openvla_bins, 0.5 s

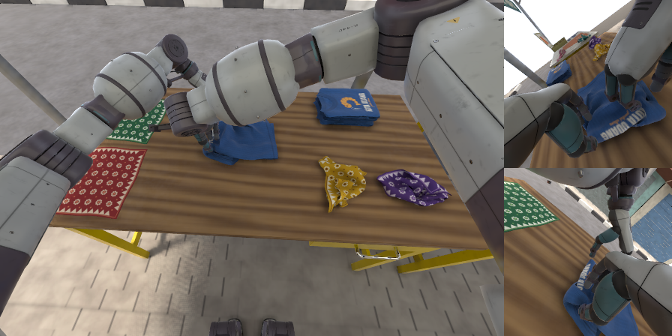R -148 -95 707, 9 56 83, 4 -83 55, 36, tips 21 30 153, 30 86 154, 6 86 154. L -140 -216 787, 0 55 84, -100 -4 3, 36, tips 21 -30 153, 30 -86 154, 6 -86 155. Base. Head 0 56. Camera 1407, 0 -56 -83

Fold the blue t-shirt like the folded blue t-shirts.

135 112 101 128 128 128 77 128 128 128 128 128 128 128 128 128 137 110 102 128 128 128 77 128 128 128 128 128 128 128 128 128 128 128 128 128 128
